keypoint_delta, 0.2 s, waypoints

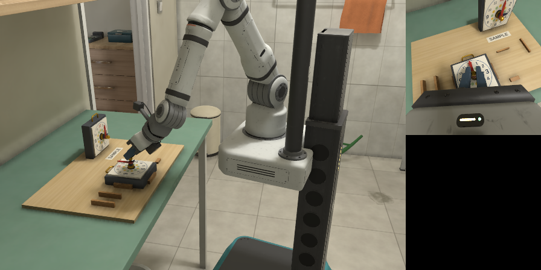R -228 532 1098, -62 71 34, 48 0 88, 12. Camera 626, 0 39 92, 100 1 0

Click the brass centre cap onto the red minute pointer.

R499502500507499510495499490
